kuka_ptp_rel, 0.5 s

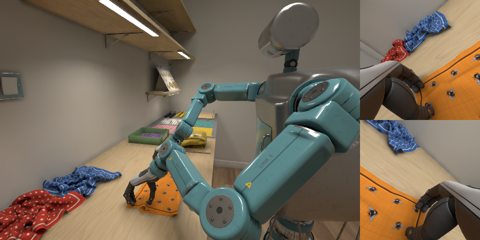R joints 99 26 -126 97 40 -59 109, 559 -146 796, 2 0 -100, 98 -18 2, 42, tips 15 18 124, 21 74 125, 4 77 125. L joints 49 26 -58 99 12 -84 66, 550 134 795, 2 1 -100, -98 -18 -2, 41, tips 15 -20 124, 21 -76 126, 4 -76 125. Torso joints 269. Base. Camera 308 655 1220, 20 -96 -22, -98 -20 1

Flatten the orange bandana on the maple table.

R: PTP_REL {A1 -0.13, A2 0.03, A3 0.01, A4 0.01, A5 -0.17, A6 -0.03, A7 0.08}
R: GRIP(33.7)
R: SET_thumb({thumb_x -0.5, thumb_y -8.9, thumb_z 1.3})
R: SET_index({index_x 0.0, index_y 5.5, index_z 1.0})
R: SET_middle({middle_x 0.0, middle_y 0.9, middle_z 1.0})
L: PTP_REL {A1 -0.05, A2 0.01, A3 0.00, A4 0.20, A5 -0.05, A6 -0.16, A7 0.06}
L: GRIP(47.8)
L: SET_thumb({thumb_x -0.3, thumb_y 1.1, thumb_z -0.2})
